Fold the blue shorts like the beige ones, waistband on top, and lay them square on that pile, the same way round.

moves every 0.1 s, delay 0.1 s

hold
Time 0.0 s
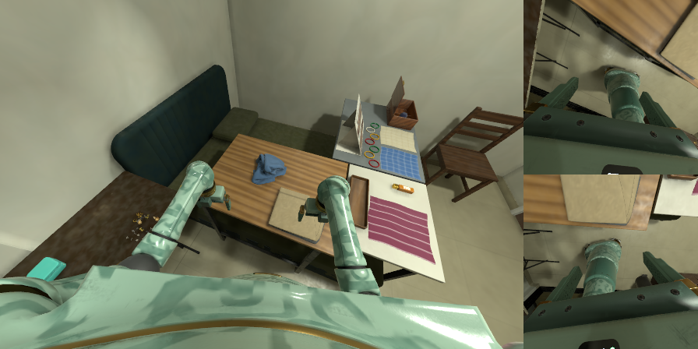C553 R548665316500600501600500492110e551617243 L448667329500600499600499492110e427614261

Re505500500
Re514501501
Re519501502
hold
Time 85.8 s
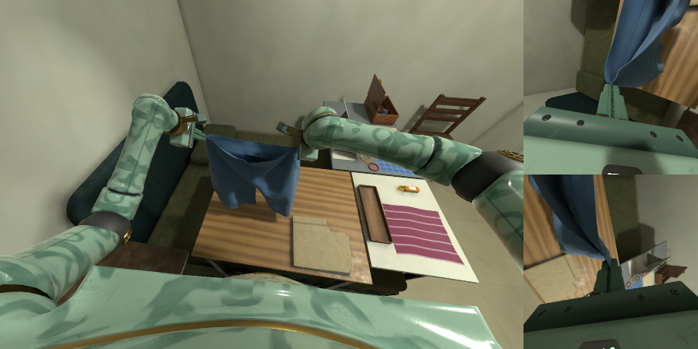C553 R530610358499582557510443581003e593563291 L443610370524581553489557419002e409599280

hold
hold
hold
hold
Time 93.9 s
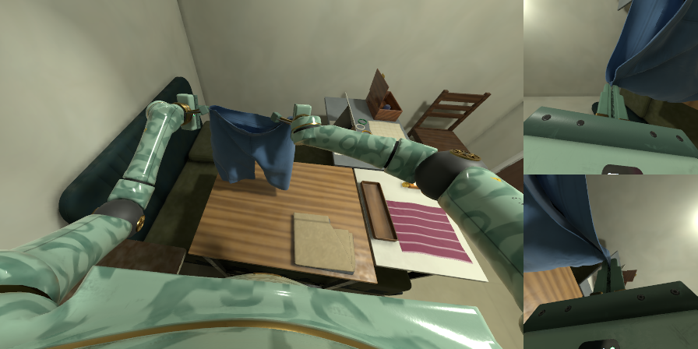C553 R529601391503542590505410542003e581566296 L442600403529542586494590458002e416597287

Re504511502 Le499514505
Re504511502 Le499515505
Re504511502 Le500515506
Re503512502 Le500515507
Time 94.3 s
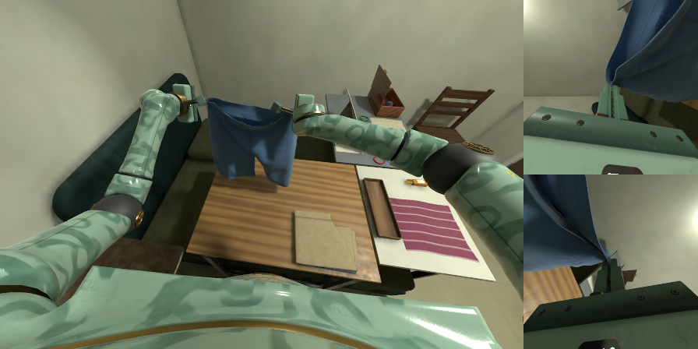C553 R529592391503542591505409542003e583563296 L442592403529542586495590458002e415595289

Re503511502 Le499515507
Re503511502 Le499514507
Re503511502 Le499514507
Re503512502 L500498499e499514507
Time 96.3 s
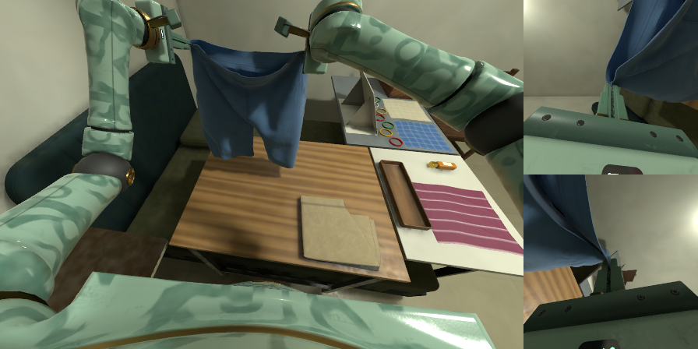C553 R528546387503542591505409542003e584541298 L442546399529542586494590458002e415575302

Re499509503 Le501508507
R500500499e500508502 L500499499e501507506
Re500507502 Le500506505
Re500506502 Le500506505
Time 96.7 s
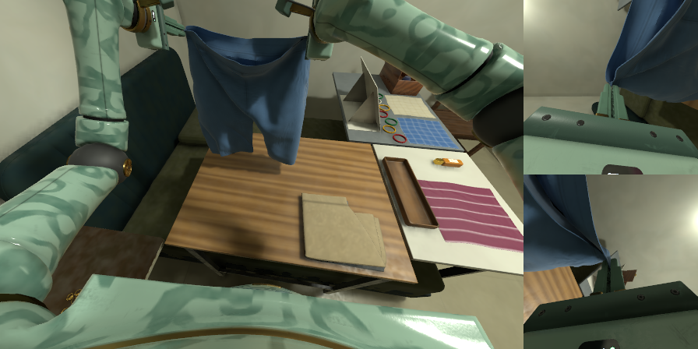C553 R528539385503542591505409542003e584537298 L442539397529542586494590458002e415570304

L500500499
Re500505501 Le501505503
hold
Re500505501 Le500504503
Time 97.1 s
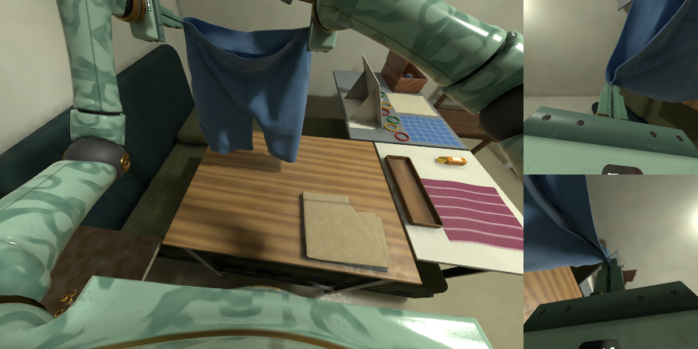C553 R528534384503542591505409542003e583534297 L442534396529542586494590458002e415568305

hold
R500501499
hold
hold
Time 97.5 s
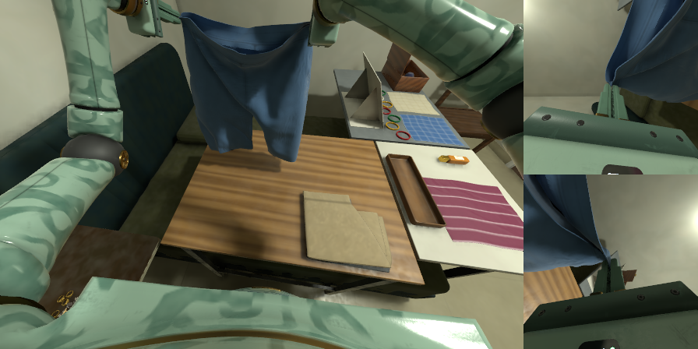C553 R528532384503542591505409542003e583533297 L442532396529542586494590458002e415566305

hold
hold
hold
hold
hold
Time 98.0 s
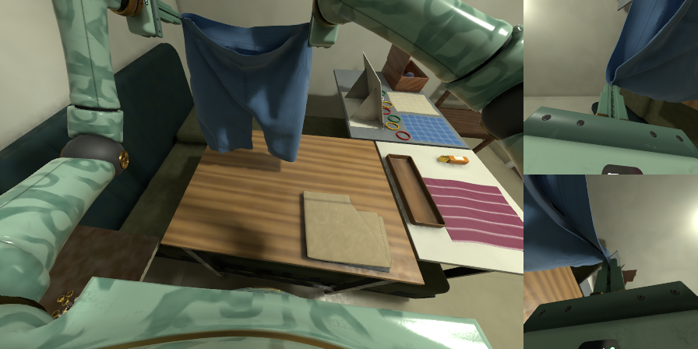C553 R528533384503542591505409542003e583534297 L442533396529542586494590458002e415566305

hold
hold
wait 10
R501499506501500500500 L500500505502500500500
R502500513502500500500 L501500512503500500500
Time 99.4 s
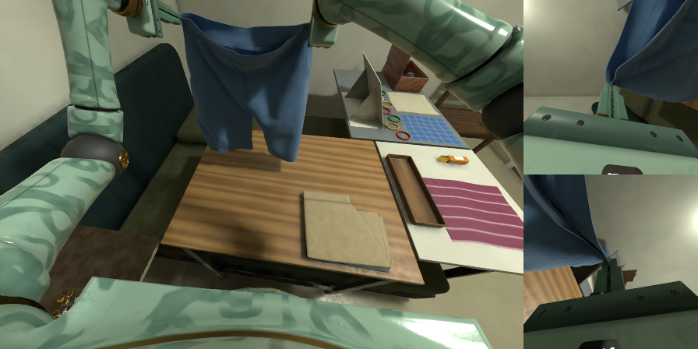C553 R528533384503542591505409542003e583534297 L442533396529542586494591458002e415566305

R503502521504500500500 L502501521504499500500
R505503526505500499500 L503502526505499499500
R505504530506499499500 L504504529506500499500
R504504531507499499500 L505505531507500499500
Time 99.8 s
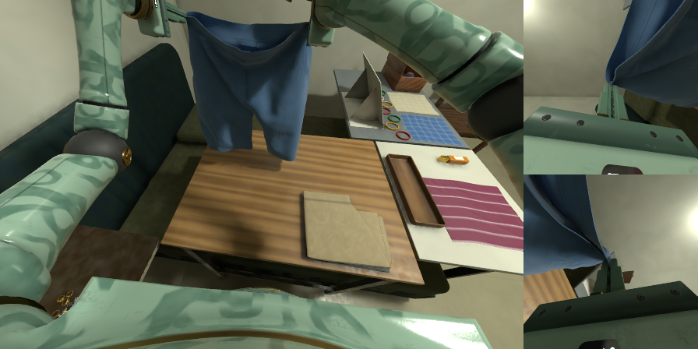C553 R530534396504537593504407537003e579536299 L443534407529536589495593464002e418564307

R505505532507500500500 L504506532507499499500
R505507533507500500500 L504507533507499499500
R505509533506500499500 L505508534506500499500
R504511532506500499500 L504510533506500499500
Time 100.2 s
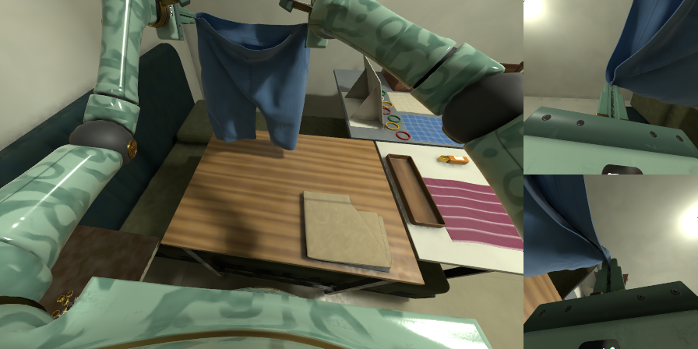C553 R532537409504529595504404529003e574537300 L445537420529529591496596471002e421561309

R503514528505500499500 L504513528506500499500
R503518522505500499500 L503517521505499499500
R502523512502500500500 L502523512502499500500
R501528502499500501500 L500529503499500500500
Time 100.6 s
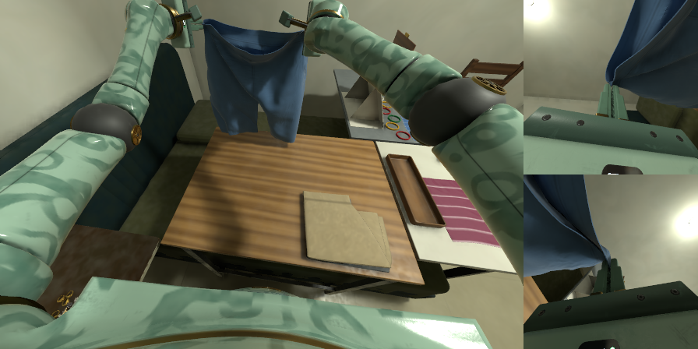C553 R533546420504524597503403524003e562541302 L446546432529523593497597477002e427554311

R499529489497500501500 L499530490496500500500
R497527478495500501500 L497528478495500501500
R497525473494500501500 L497525473494500501500
R497524473494500501500e523511495 L497524473494500501500e491534487
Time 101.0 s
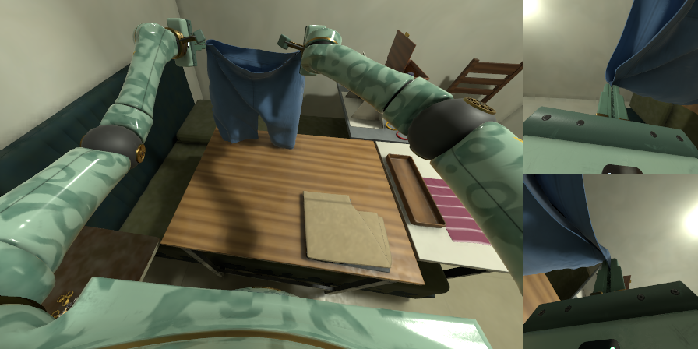C553 R532557415504529596504404529003e567546301 L446557426529528591496596472002e425563308

R497523474494500501500 L496524474494500501500
R497524474494500501500 L496524474494500500500
R496523473494500501500 L496523473493500500500
R496523472493500501500 L496523472493500501500
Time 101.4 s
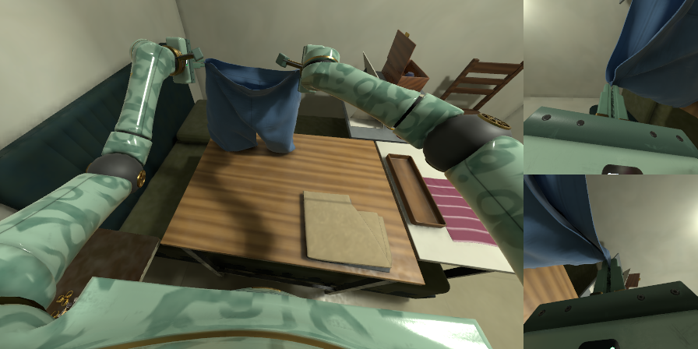C553 R531568402503538592505408538003e578553298 L444568414528538588495592462002e419579301

R497522472493500501500 L497522472494501501500
R497523473493500501500 L497523472494501501500
R497523473494500501500 L496524473493500501500
R496523473494500501500 L496524473493500501500
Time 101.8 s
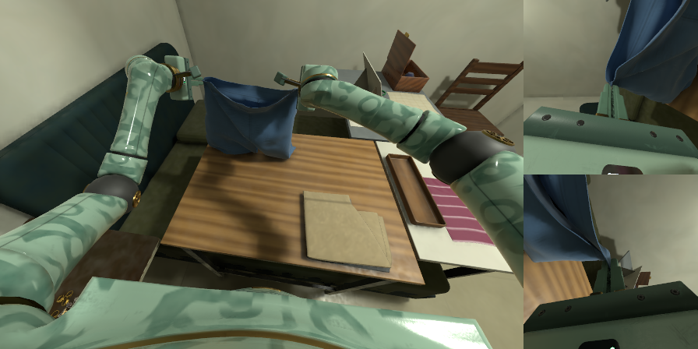C553 R529577392502546589506411546003e581557297 L443577404528545585494589455002e416586295

R496523473494500501500 L496524473494500501500e494518483
R497523474494500500500 L497524473494500501500
R497523474494500500500e507508495 L497524473494500500500
R496523473494500501500e506507495 L496523474494500501500
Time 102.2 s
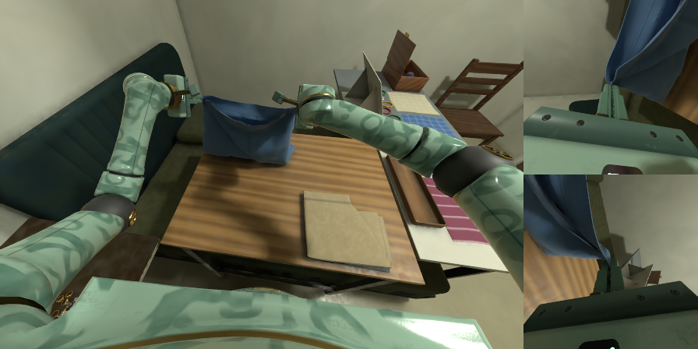C553 R528587381502554584507416553003e585562294 L441587392527552581493585447002e413593288

R497523473494500501500 L496523473494500501500
R497524474494500501500 L497523473493500501500
R496524474494500501500 L497524473493500501500
R496523474494500501500 L496524474494500501500
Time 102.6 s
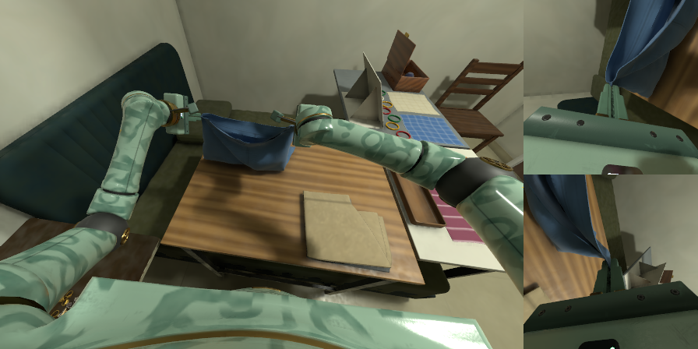C553 R527598370501560580508421560003e588567291 L440598381527560575492579440002e409599279

R497523473494500501500 L496524474494500500500
R497524473493500501500 L497524474494500500500e494510480
R496524474494500501500 L497524474494501501500e495509479
R496524474494500500500 L497524474494501501500e494508479
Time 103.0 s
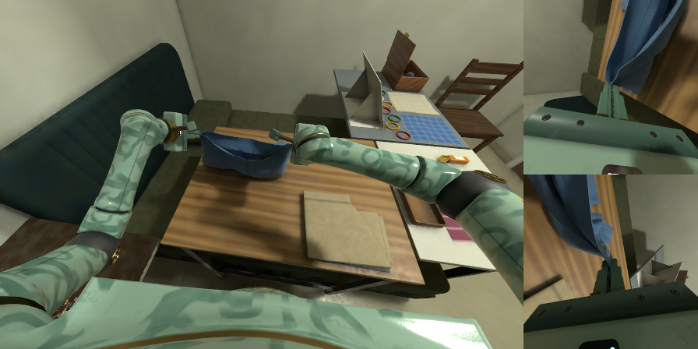C553 R525610357500568573509427568003e590573287 L438610369526567569491573432002e405604268

R496523473494500501500 L496523473494500501500e493507479
R497523473494500501500 L496524473494500501500e494506479
R497524473493500501500 L497524474493500501500
R497524473492500501500 L497524474492500501500
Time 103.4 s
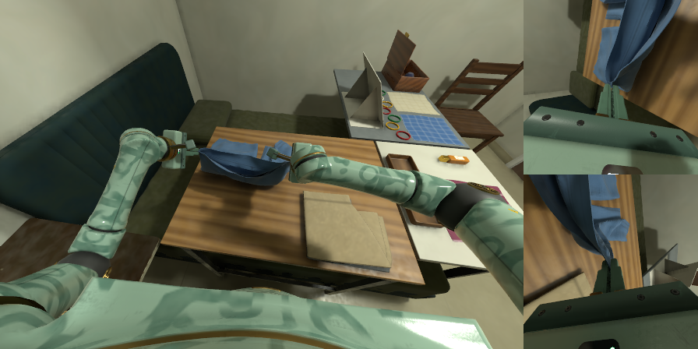C553 R524619347499574568510433573003e591577285 L437619359526572564490568427002e403606261

R496524474492500501500 L496524473492500501500
R496524474492500501500 L496524473492500501500
R496524473492500501500 L496524473492500501500
R497524473492500501500e500508495 L496525474492500501500e498503482
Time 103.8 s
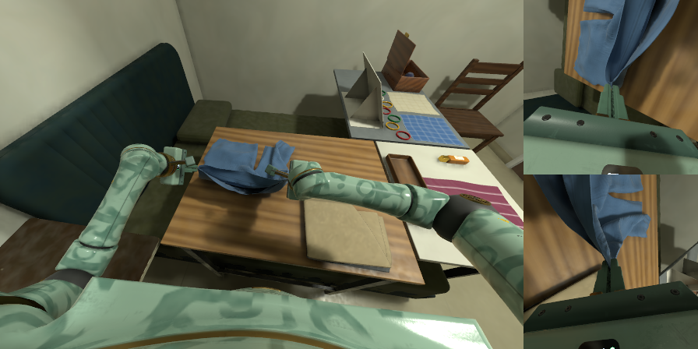C553 R522629336498581559510442581003e591582281 L435629347525580555490559420002e400608253

R496524473492500501500 L497525474492500501500
R496524474492500501500 L497524474492500501500
R496524473492500501500 L496524473492500501500
R496523473492500501500 L496524473492500501500
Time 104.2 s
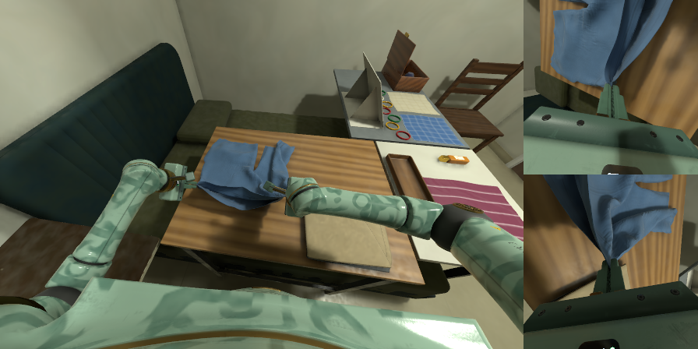C553 R520640325498587549511452587003e591586278 L434640336523586546489549414002e398608245

R496523472492500501500 L497523473492500501500
R497523472493500501500 L497523473492500501500e499501484
R497523472493500501500 L496523472492500502500e500501484
R496523472492500501500 L496523472492500502500e499500484
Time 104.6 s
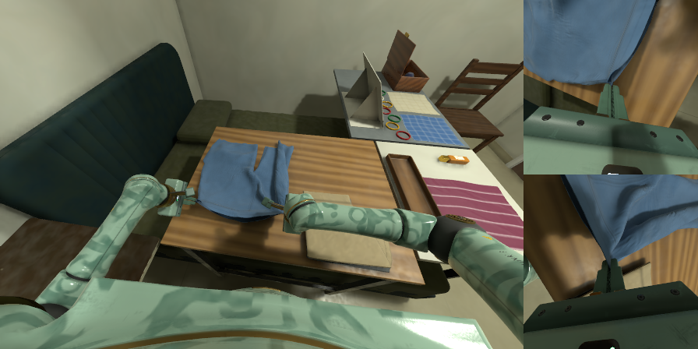C553 R519650313496592539512461591003e590590274 L432650325522591536488539409002e397608238

R496522472492500501500 L496522472492500501500e498499485
R496522472492500501500 L496522472492500501500
R497520474493500501500 L496521474493500501500
R497518476493500501500 L497519476494500501500
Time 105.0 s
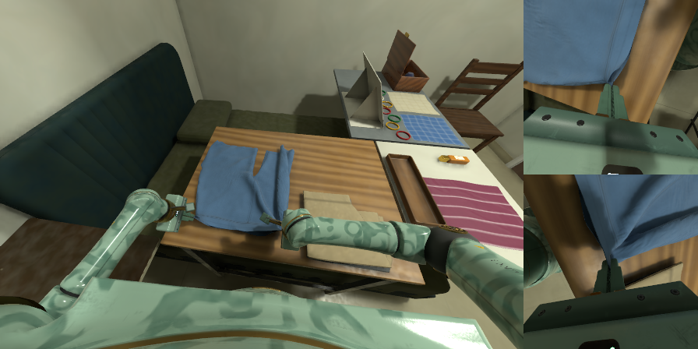C553 R517660301495596529513472595003e589595271 L431660313520595525488528405002e396608231

R497515480494500501500 L498515481495500501500
R498511485496500501500 L498511485496500501500
R499505492 L499505492497500500500
R500501497
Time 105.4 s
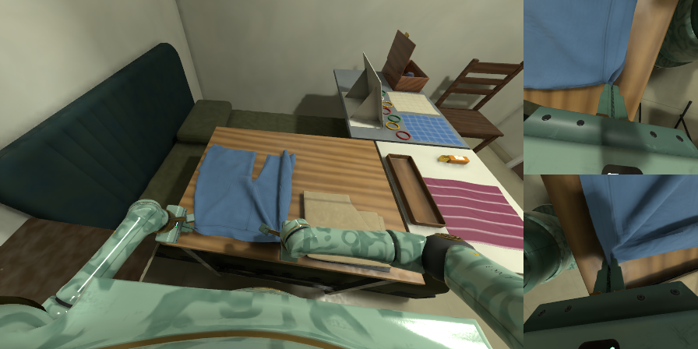C553 R516666294494597522513479597003e589598267 L430666305519596519488522403002e396607227

R500500500499499500500
hold
hold
hold
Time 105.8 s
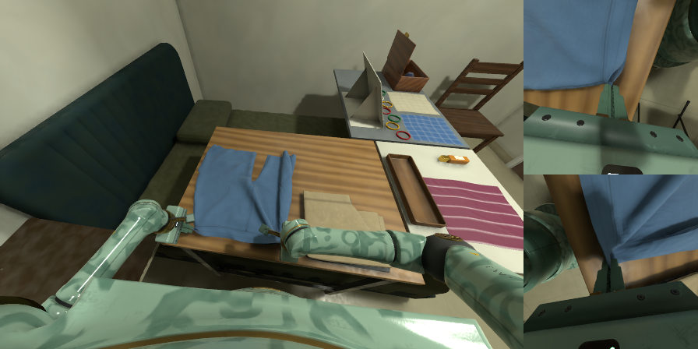C553 R516666294494597521512479597003e589598267 L430666305520596519488521403002e395607227

hold
R497500498 L497500498
R494500497 L493500497
R489501494 L488501495e496496493
R485501493 L485501493e495495492
R483501492 L484501492
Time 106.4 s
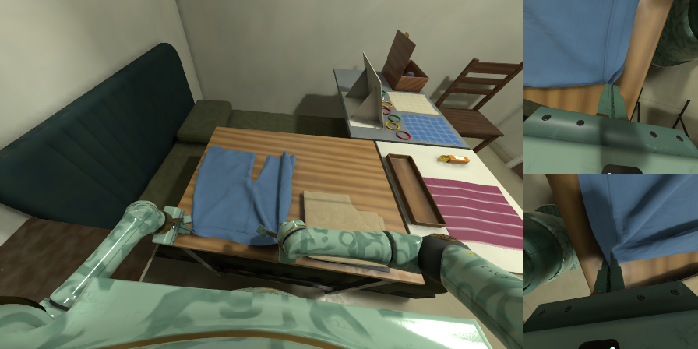C553 R514666293494598521512480597003e586599267 L427666304520596519488521403002e394606225

R484501493 L484501493
R487501494 L487501494
R491501496 L491500496
hold
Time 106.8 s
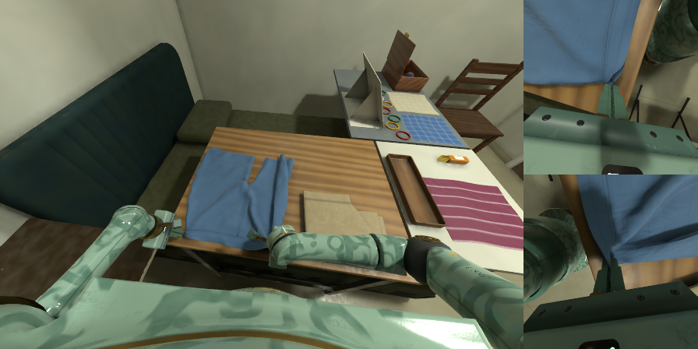C553 R507667290494598521512480597003e581601268 L421666301520596519488521403002e391603222

L499500499
hold
R499499500
R499499500500501500530
hold
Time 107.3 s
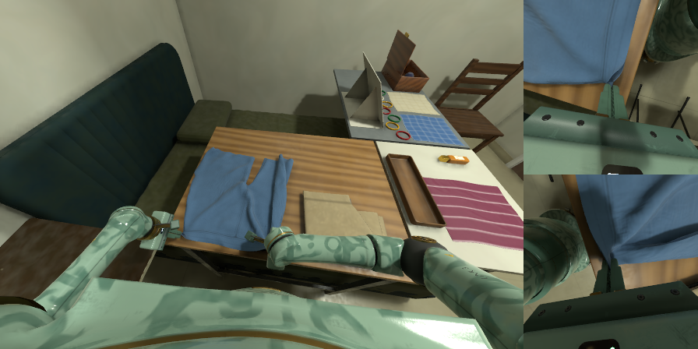C553 R506667289494598521512479597003e579602267 L419667301520596519488521403002e390603221

hold
hold
hold
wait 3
R501489499
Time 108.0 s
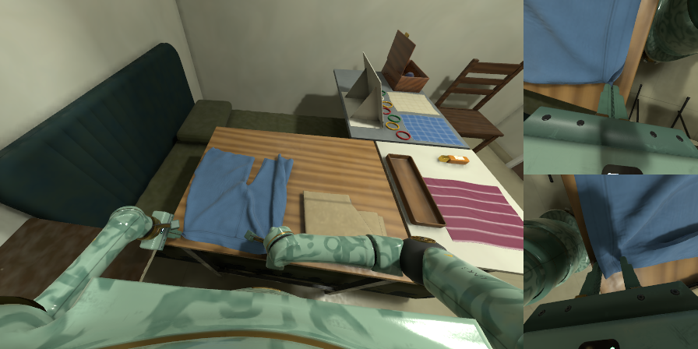C553 R506667289494598521513480597033e579602267 L420667301520596519488521403002e390603221

R501476499501500500504e505493507
R501465500502500500500
R502461500502500500507
R503466501503503501500
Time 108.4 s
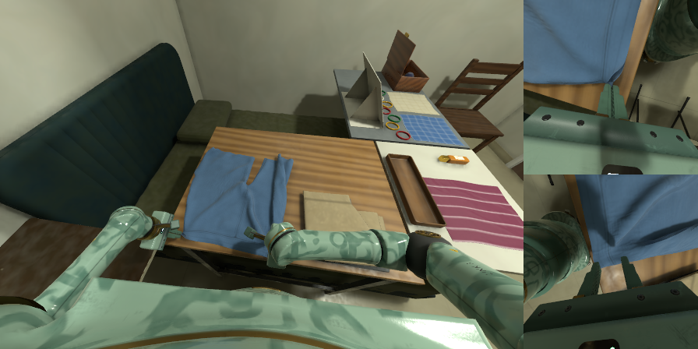C553 R506656289494597523513478597040e581600270 L420667301520596519488521403002e390603221

R503475503503508502500
R503482508503512503500
R504485513504515505505
R505487519504516505500
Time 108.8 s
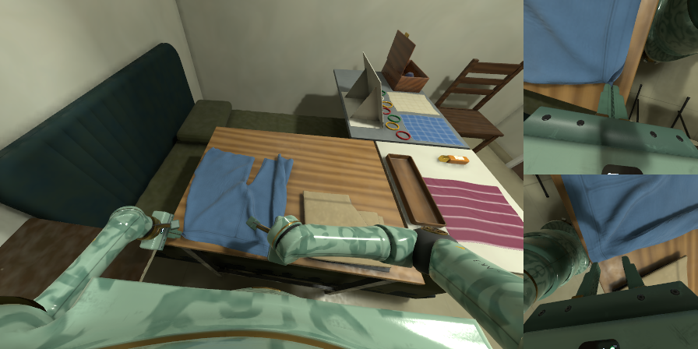C553 R508646292493596529526474593045e583598271 L420667301520596519488521403002e390603221

R506489524504516505503
R507490528504516505500
R508491531505516506500
R508492534505515506500
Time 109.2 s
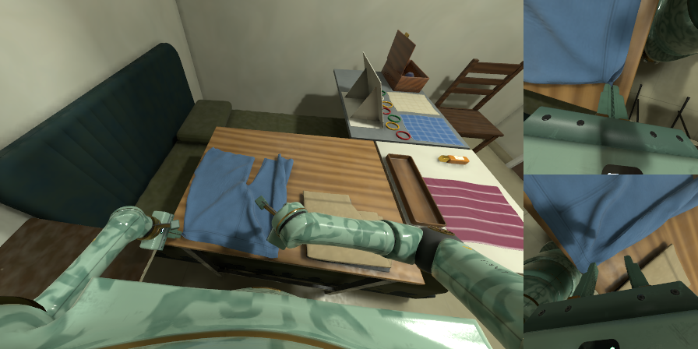C553 R510641302494593536550472582048e584597271 L420667301520596519488521403002e390603221

R509494536504515505505
R509495537504516505500
R509495537504516505500e499495507
R509496537504516506500e499495507
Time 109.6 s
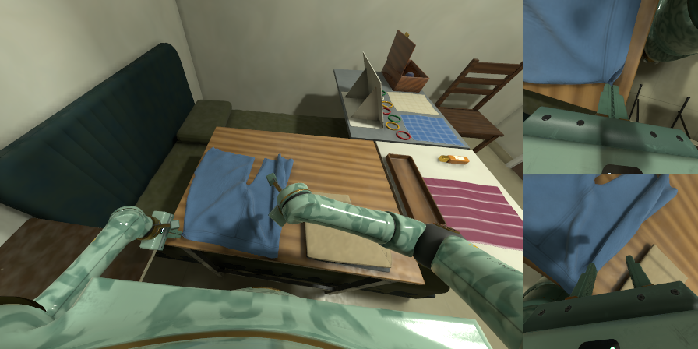C553 R514639318496590543569472566053e585596272 L420667301520596519488521403002e390603221

R509498536504515506504e498496505
R509499537504514507500
R509499538503513508500
R509500540503513508500
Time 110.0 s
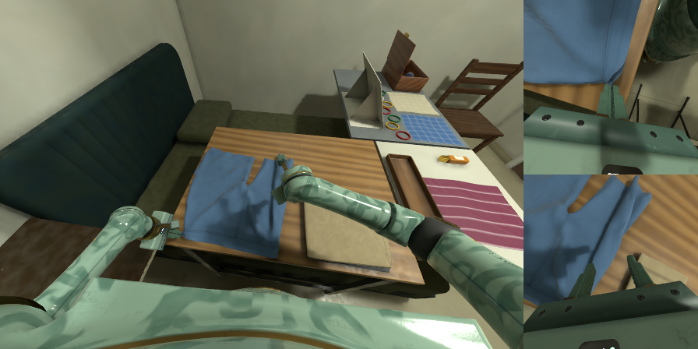C553 R518638334497588548585477548057e584594275 L419667301520596519488521403002e390603221

R509500542503513508504
R510501545503513509500
R510501547503513509500
R511502548503513508500
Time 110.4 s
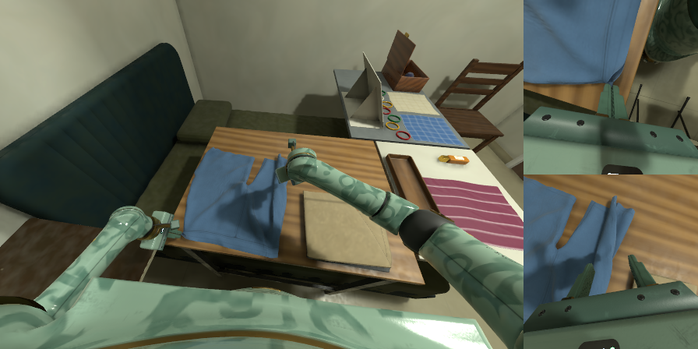C553 R522638353496586552595487529061e580592278 L420667301520596519488521403002e390603221

R511502550503513508504e482488516
R510503548503512508500e479486518
R510503545503511507500
R508503537502509506500
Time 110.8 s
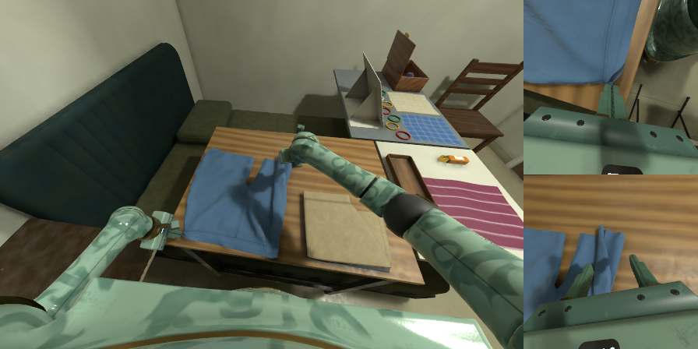C553 R527640374497583555599497510065e572587285 L419667301520596519488521403002e390603221

R505502527502507504500
R503501514
R501500504
hold
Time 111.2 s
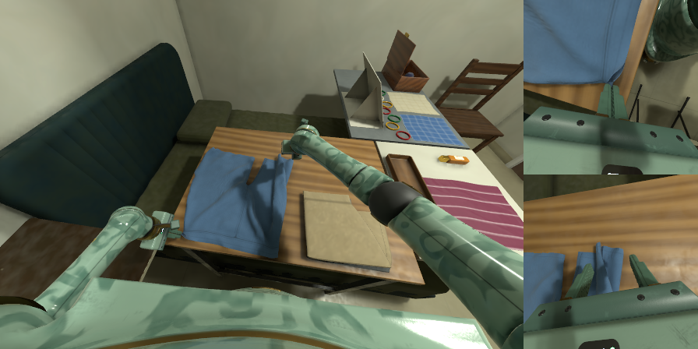C553 R529641384497582557600502502065e564583290 L420667301520596519488521403002e391603221

hold
hold
L500499499
R500499500e504504501 Le498504500
Re506508502 L500499500e496506500
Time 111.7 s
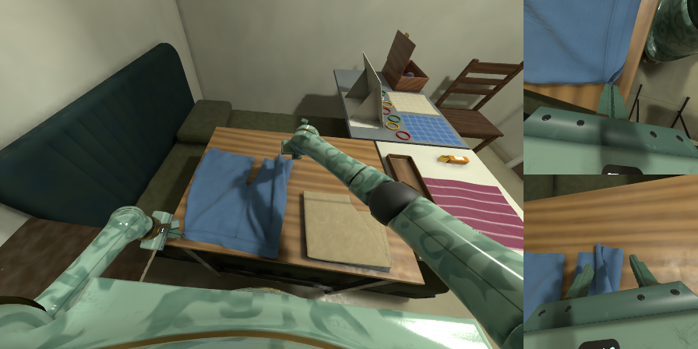C553 R529640384497582557600502502065e564583290 L420666301520596519488521403002e390603221

R500499500e508512502 L500499500e495508501
Re508513503 Le494508501
Re509515503 Le492510501
R500498500e509517504 Le491510502
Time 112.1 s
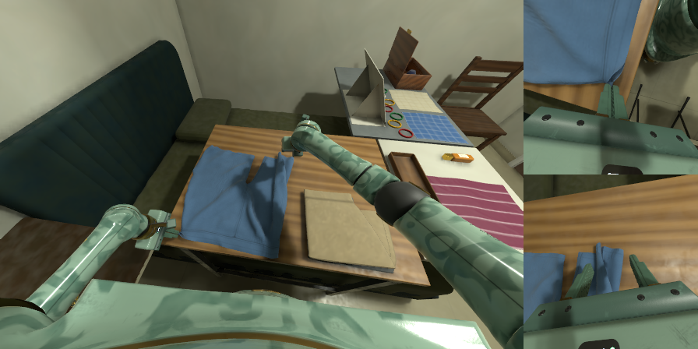C553 R529634383497582557600502502065e567582289 L419661299520596519488521403002e388600220

Re509518504 Le491511502
Re508518505 Le491511503
R501499500e508518505 Le490511503
Re508518506 Le490510504
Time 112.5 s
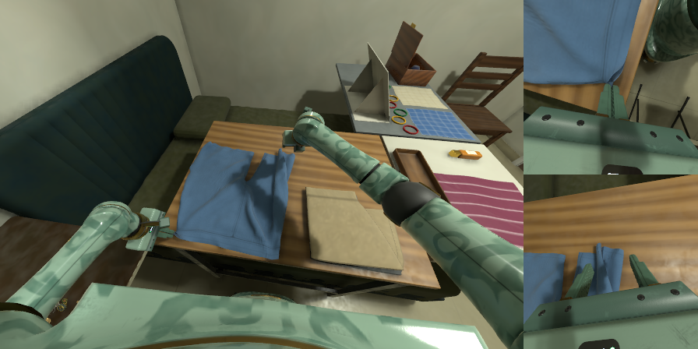C553 R528626380497582557600502502065e570580288 L419652297520596519488521403002e385596218

Re507518506 Le490510504
Re506518507 L500500499e490509504
Re505516506 Le490508504
R500500500e504514506 Le492507504
